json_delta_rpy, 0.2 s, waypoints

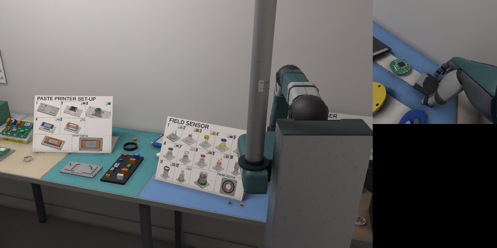R 700 -2 828, 7 18 -98, 96 -28 2, 46, tips 15 5 125, 16 88 126, 6 44 74. Base. Camera -1049 336 1835, 90 3 -43, 3 -100 -1

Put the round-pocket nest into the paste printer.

{"arm": {"position": {"x": 0.6, "y": 0.0, "z": -1.6}, "rotation": {"roll": 0.0, "pitch": -0.1, "yaw": 0.0}, "thumb": {"thumb_x": -0.1, "thumb_y": 0.1, "thumb_z": 0.0}, "index": {"index_x": 0.0, "index_y": 0.2, "index_z": 0.0}, "middle": {"middle_x": 0.0, "middle_y": 0.0, "middle_z": -0.7}}}
